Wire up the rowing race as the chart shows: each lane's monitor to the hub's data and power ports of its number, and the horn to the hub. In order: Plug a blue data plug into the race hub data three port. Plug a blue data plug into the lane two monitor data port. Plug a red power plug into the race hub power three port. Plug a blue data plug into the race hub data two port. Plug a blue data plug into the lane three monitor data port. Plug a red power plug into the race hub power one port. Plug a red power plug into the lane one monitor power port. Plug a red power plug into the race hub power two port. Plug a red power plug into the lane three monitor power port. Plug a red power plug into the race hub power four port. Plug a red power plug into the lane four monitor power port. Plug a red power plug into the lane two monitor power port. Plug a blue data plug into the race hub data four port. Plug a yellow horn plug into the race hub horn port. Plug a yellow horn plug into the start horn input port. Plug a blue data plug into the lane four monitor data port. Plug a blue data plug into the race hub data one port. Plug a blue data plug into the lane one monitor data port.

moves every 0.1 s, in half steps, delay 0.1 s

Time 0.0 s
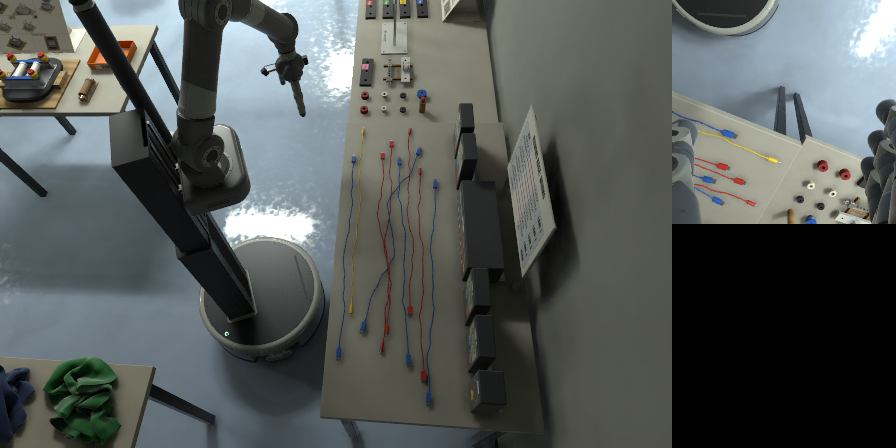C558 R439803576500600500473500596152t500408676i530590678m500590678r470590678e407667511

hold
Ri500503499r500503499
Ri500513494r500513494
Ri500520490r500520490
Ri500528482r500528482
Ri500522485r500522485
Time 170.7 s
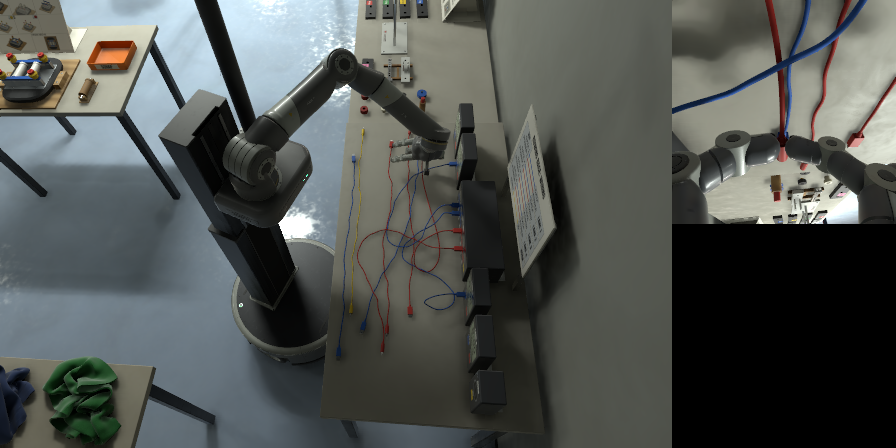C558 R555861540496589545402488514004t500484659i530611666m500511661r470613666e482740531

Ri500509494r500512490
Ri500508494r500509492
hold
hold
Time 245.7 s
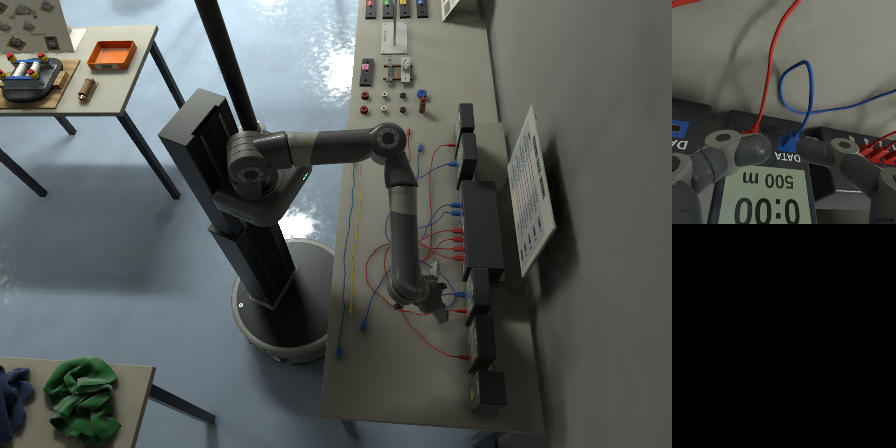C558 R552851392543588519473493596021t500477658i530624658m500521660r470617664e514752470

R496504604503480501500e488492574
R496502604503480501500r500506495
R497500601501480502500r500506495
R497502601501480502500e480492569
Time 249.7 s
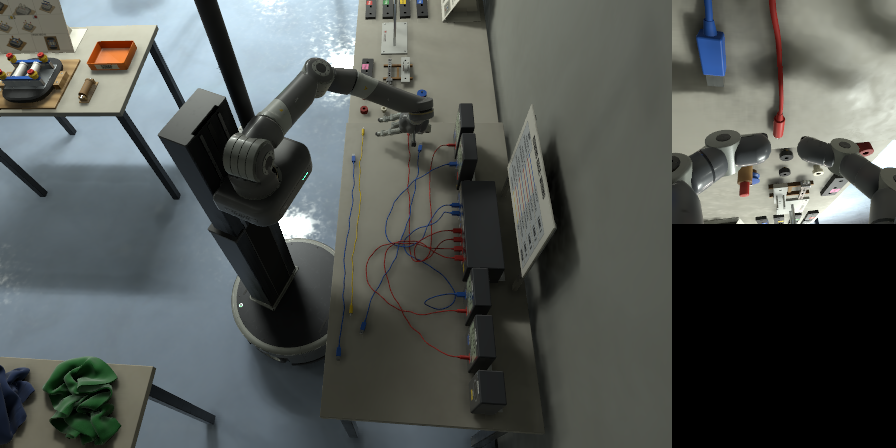C558 R546867579493589545401487510021t500477658i530624658m500521660r470619662e463759545

R498528505
R498522501
R500514500
R501508497
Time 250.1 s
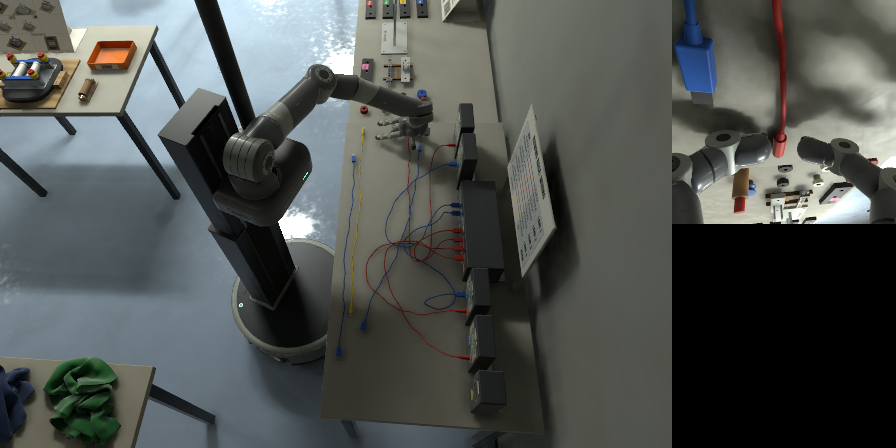C558 R546874580492589545401487509021t500477658i530624658m500521660r470619662e464765544

hold
R500502500
hold
Rt500499500
Rt500503500m500496500
Rt500504500m500495500
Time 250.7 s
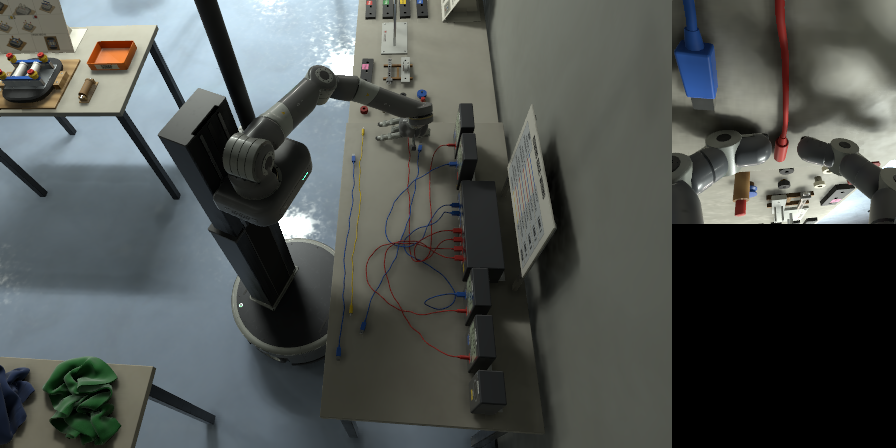C558 R546874580493589545401488509020t500477657i530624658m500521660r470619662e464766544

Rm500495500
Rt500504500m500495500
Rm500495500
Rt500503500m500495500
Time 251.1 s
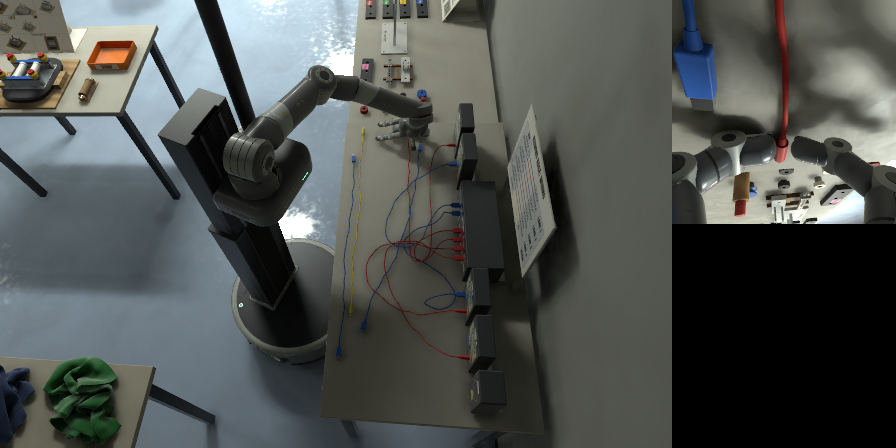C558 R546874580493589545401488509009t500482657i530624658m500514660r470619662e464766544

Rt500503500m500495500
Rt500504500m500495500
Rt500499500m500499500
Rt500504497i500499501m500492494r500504496
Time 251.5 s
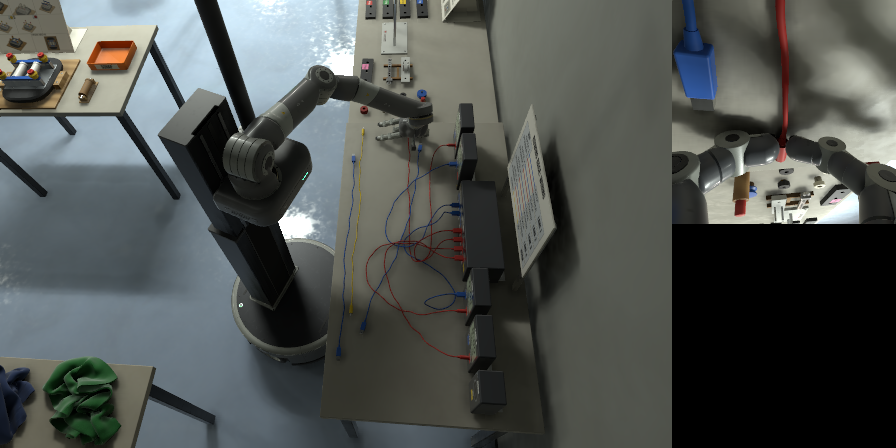C558 R546874580493589545401488509004t500484658i530624658m500511661r470619662e464766544

Rt500509494i500495504m500484489r500501500
Rt500511493i500491507m500482488r500496503
R500498500t500512493i500491507m500481488r500494505
R500492500i500492506r500492506
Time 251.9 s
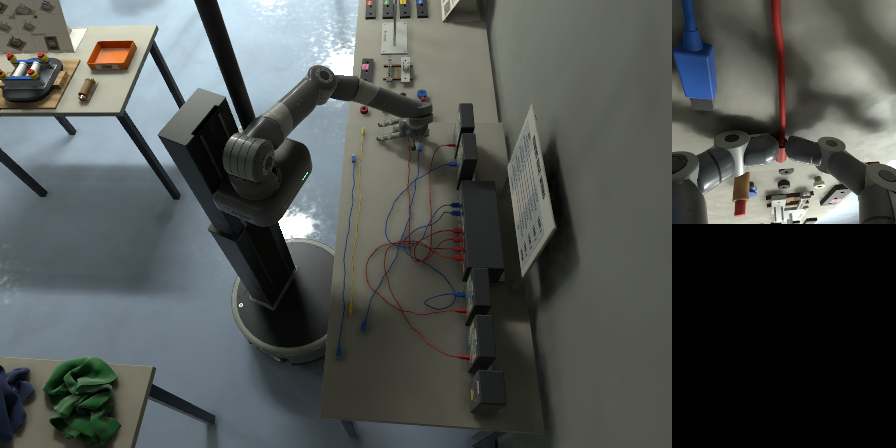C558 R546874580493589545401488509004t500483658i530617663m500511660r470617664e464766544

R500484500i500492505r500492505
R499470498i500492505r500494504
R499458498i500492505r500494503
R500450500i500492505r500493504
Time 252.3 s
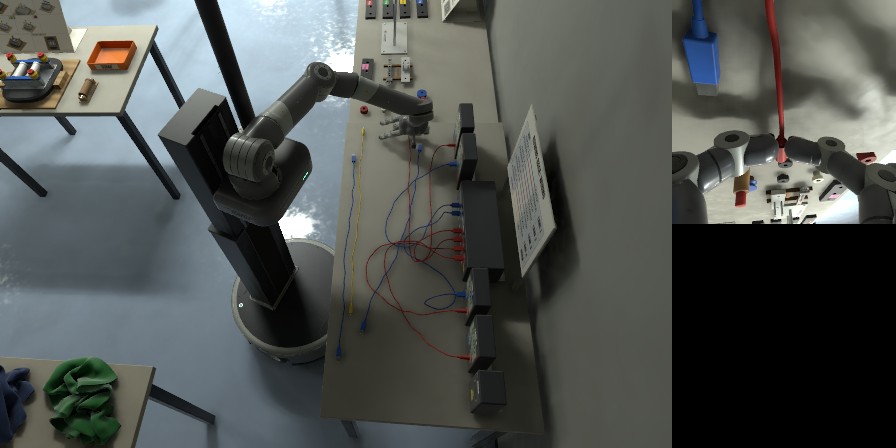C558 R546869580493589545401488509004t500483658i530608670m500511660r470608670e464763544

R500452500t500513492i500492505m500481489
R500470500i500494503r500493503
R498490501
Ri500498501r500495502
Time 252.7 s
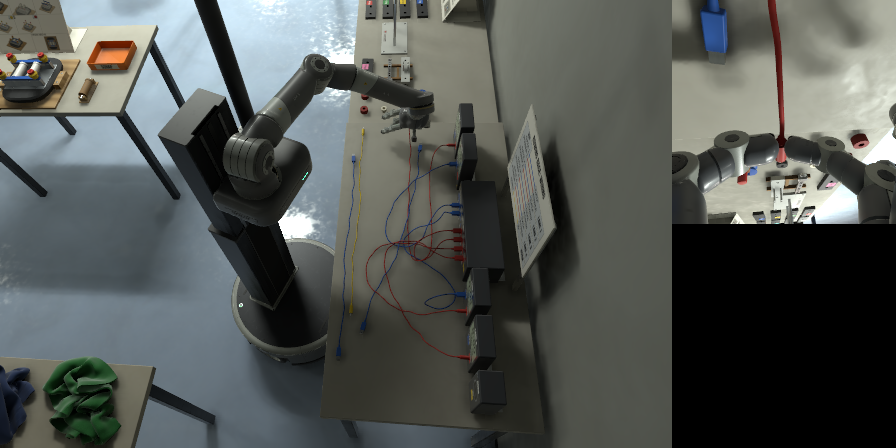C558 R546861580493589545401488509004t500483658i530599675m500511660r470598674e462756546

R500500500i500497501r500496502
Ri500509495r500508496
Ri500513492r500513493
Rr500513492
Ri500513492r500513492
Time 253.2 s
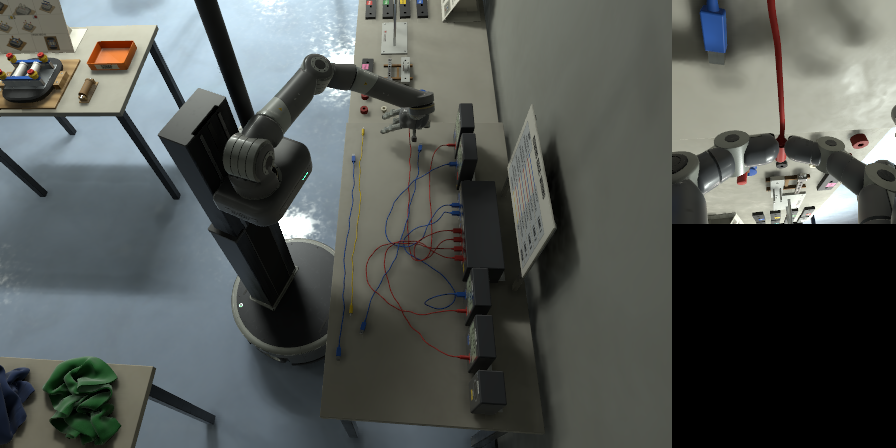C558 R546861580493589545401487509004t500483658i530604672m500511660r470603672e462756546

Ri500512491r500513491
Ri500512491r500512491
Ri500505496r500511490
Ri500505496r500508493
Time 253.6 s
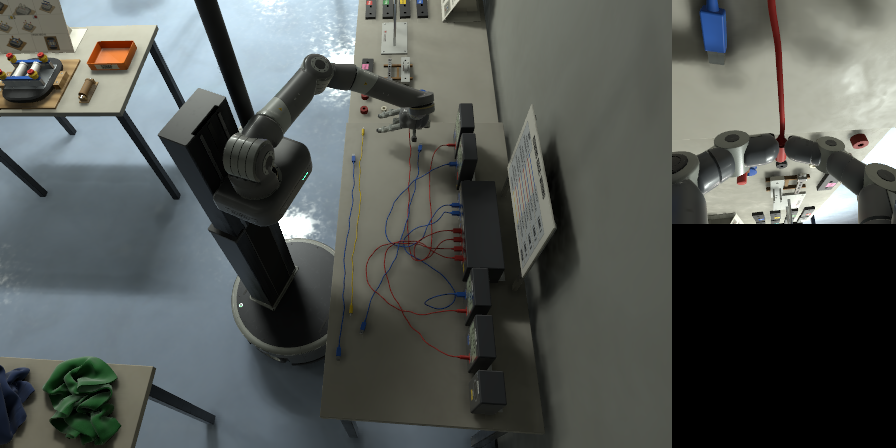C558 R546861580493589545401487509004t500483658i530619662m500511660r470620661e462756546

hold
hold
R511494495500508500500
R524488489499518498500
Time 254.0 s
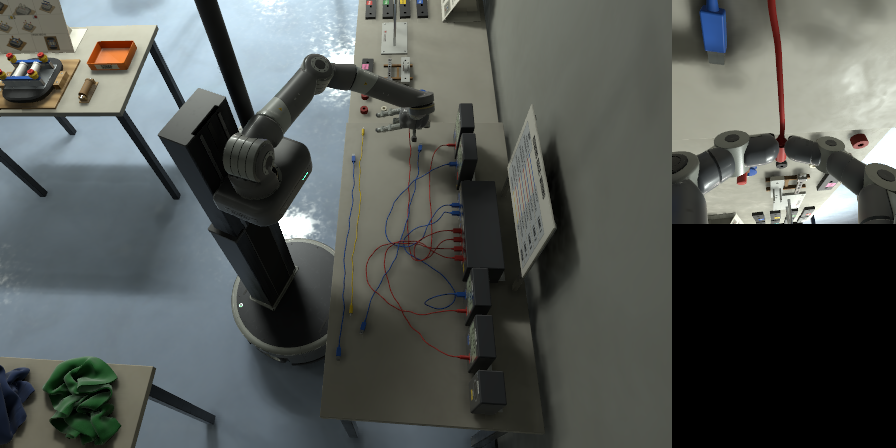C558 R546861580493589545401487510004t500483658i530622659m500511660r470627655e463756546

R531484481499526498500e493494503
R534484473499532498500e491492504
R533486467501536497500e489488505
R530486460501534497500e487488506
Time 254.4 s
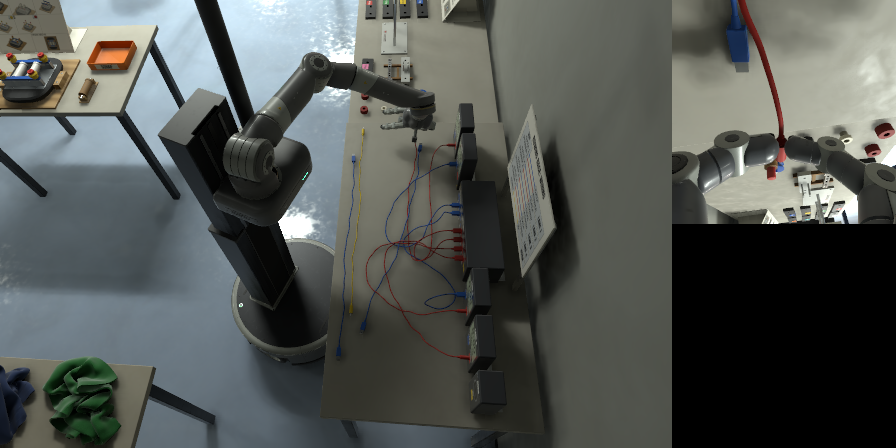C558 R554858575504589545406489531004t500483658i530622659m500511661r470626655e461754547

R523490456499534498500e486490507
R518492454497536499500e482490509
R515492451497534499500e482494509
R511496448499534498500
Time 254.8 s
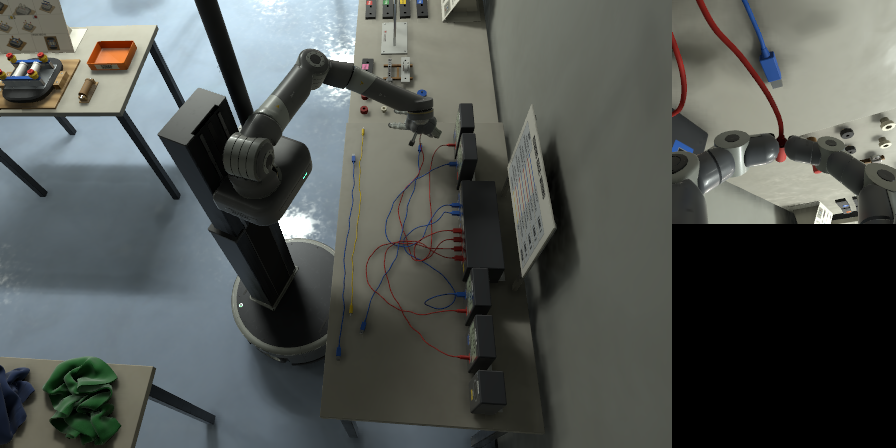C558 R559856565517589542417490555004t500483658i530622659m500511661r470626655e458752548

R508496447499534498500
R505498449497534499500
R503500450497534499500
R502500448497536499500
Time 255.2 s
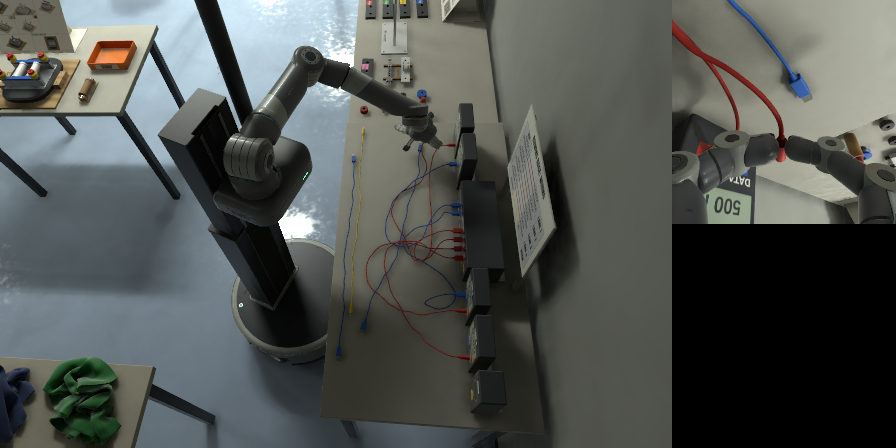C558 R561855553528589535435491575004t500483658i530622659m500511661r470626655e455750550

R502500448497536499500e480500509
R500500449497534499500e480504509
R499500447497534499500e482502509
R498500448497534499500e486502507
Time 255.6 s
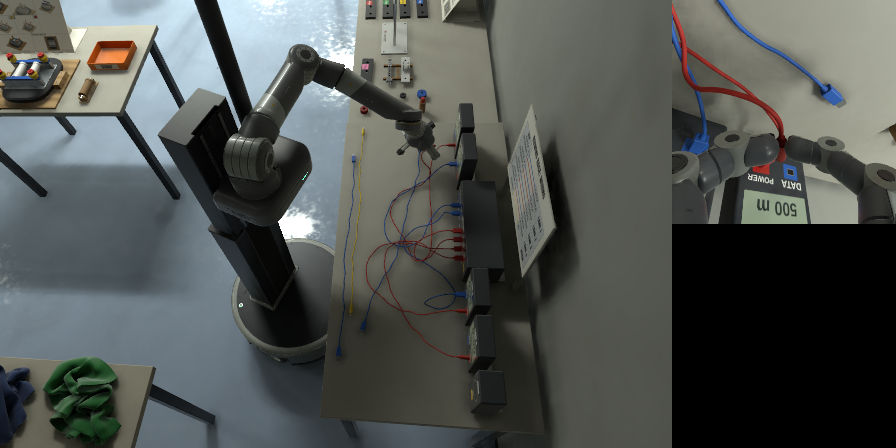C558 R561855542536590525458492590004t500484658i530622659m500511661r470626655e451750551

R498502448497534499500
R498502448497534499500
R498502448497534499500
R498506448498534501500
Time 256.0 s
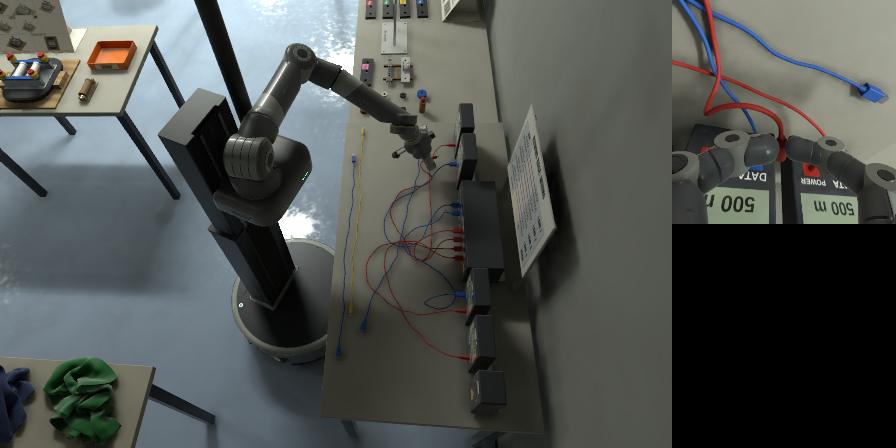C558 R561856530542590514483493598004t500484658i530622659m500511661r470626655e449749552

R505514454498532501500e506508499
R513522458497528499500e514520496
R521530470497520499500
R523530483498510501500
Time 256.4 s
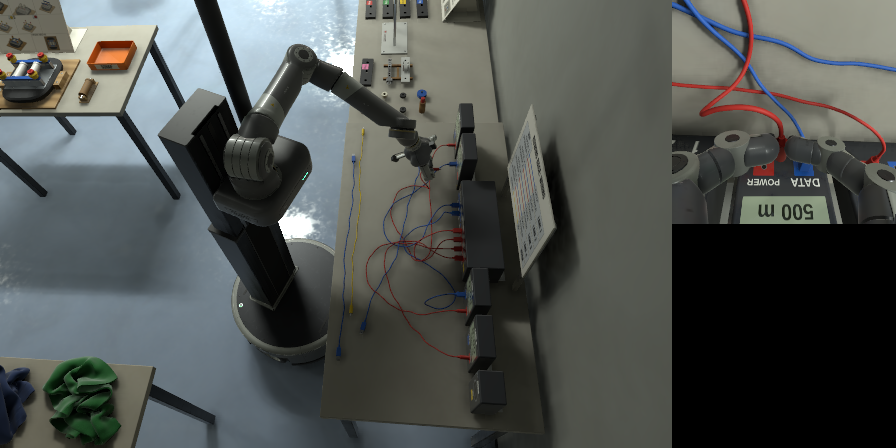C558 R563860519544590503506494600004t500484658i530622659m500511661r470626655e453752551

R514518491500504500500
R505506496
hold
hold
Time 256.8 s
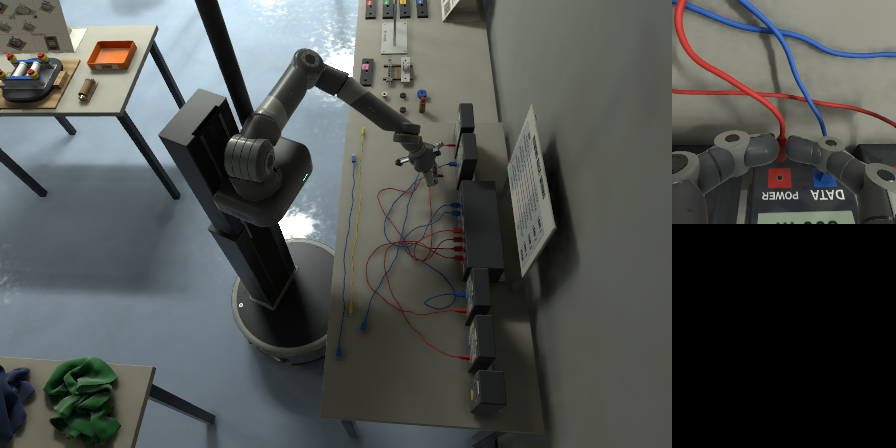C558 R565863518544590501509494599004t500484658i530622659m500511661r470626655e455753550

hold
hold
hold
R518498500e511508495
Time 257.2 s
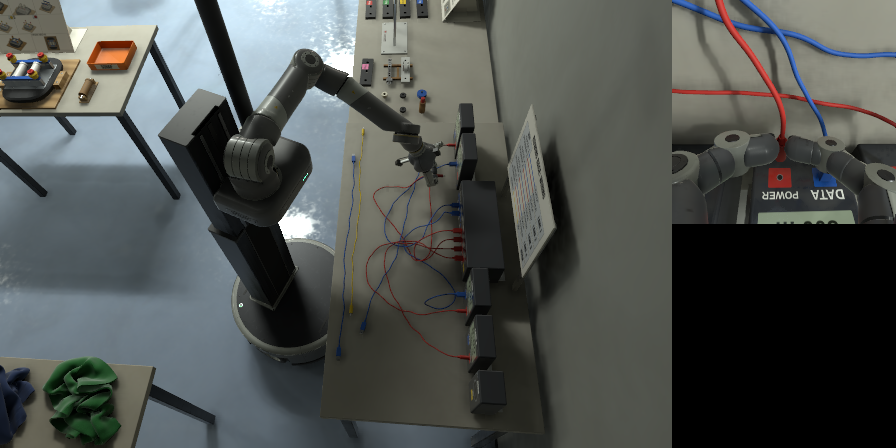C558 R565863518544590501509494599004t500484658i530622659m500511661r470626655e455753550

R535498499e522512490
R540500496
R537500498500500500500
R528498498
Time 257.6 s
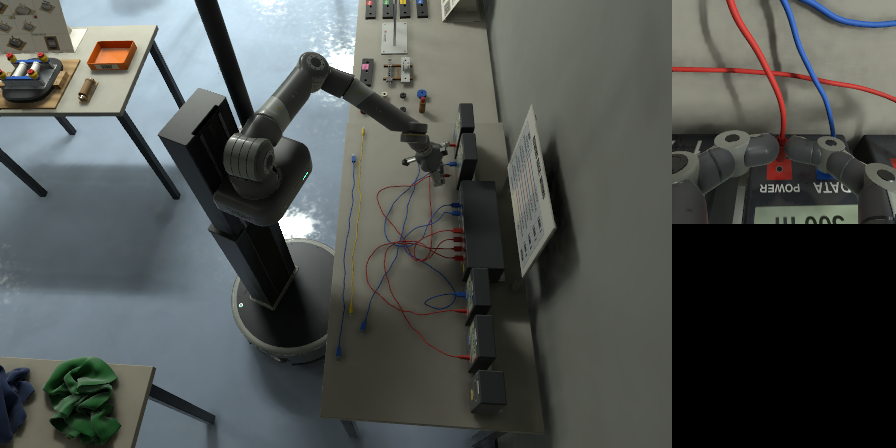C558 R574863517544590501509495599004t500484658i530622659m500511661r470626655e461755547

R519500498500500500500
R516500497
R513500500
R511498499
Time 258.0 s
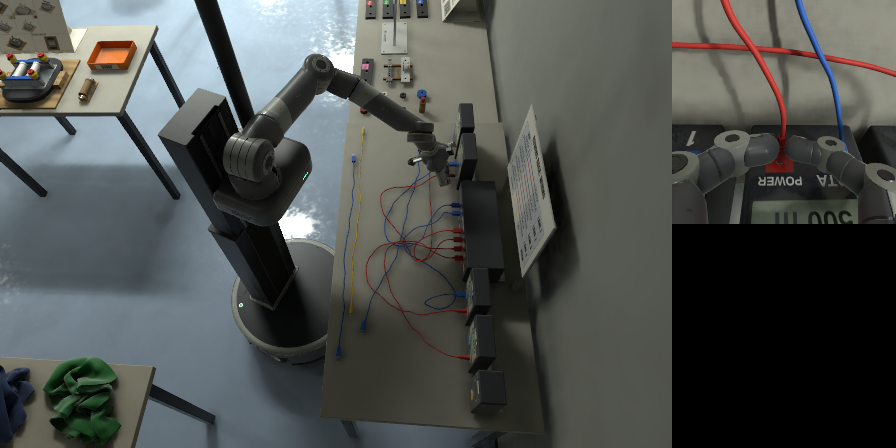C558 R577863517544590501509495599004t500484658i530622659m500511661r470626655e464756545

R511498499
hold
R508500498
hold
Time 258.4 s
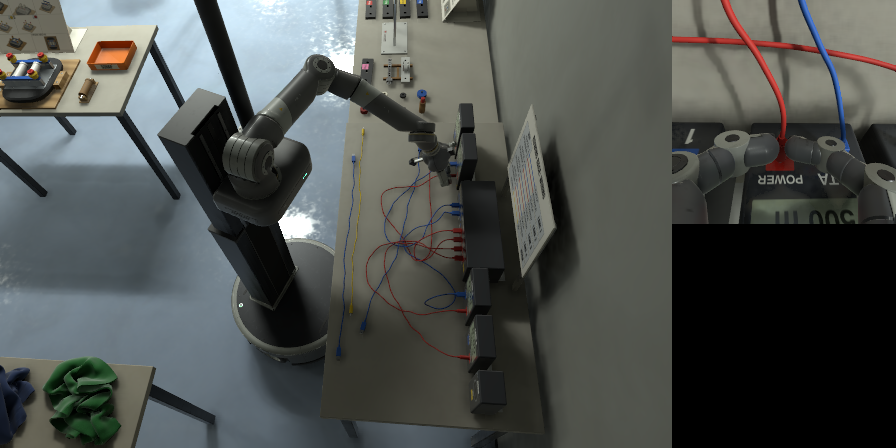C558 R578863517543590501509495599004t500484658i530622659m500511661r470626655e465756545

hold
R502498499t500510494i500503497m500485491
R496500502t500503498i500501499m500495497
R490504502502492495500t500499500i500500501m500501500
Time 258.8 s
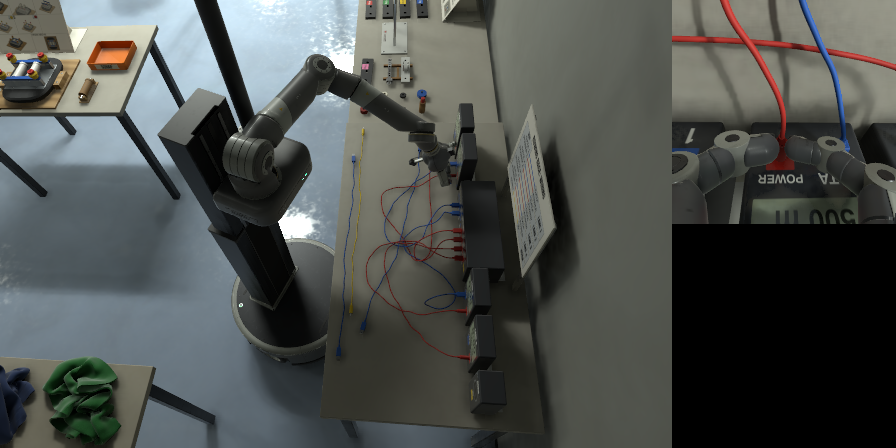C558 R578863517544590501509495599004t500484658i530622659m500511661r470626655e465756545

R486506502503486492500t500498500i500501500m500502500e482514509
R488512499502490495500t500496500m500504500
R496516500t500494500m500507500
R500512500t500497500i500502499r500499501
